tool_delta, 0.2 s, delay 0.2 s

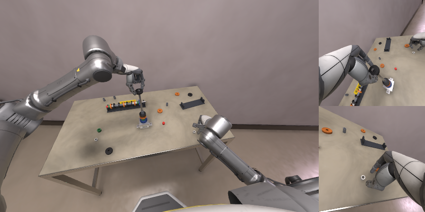R 239 594 380, -9 100 2, 25 0 97, 16, tips 15 28 134, 16 73 135, 7 47 80, -11 43 71. L -102 340 440, 11 99 -7, -55 0 -83, 20, tips 14 -26 134, 17 -75 135, 7 -49 68, -11 -47 60. Base. Camera 1403, 0 72 70, 100 0 0

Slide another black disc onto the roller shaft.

R500500500500500500499t500501500i500500500m500500500r500500500 L491500553500529499485t501488498i501511498m500500500r500500500 B500500500
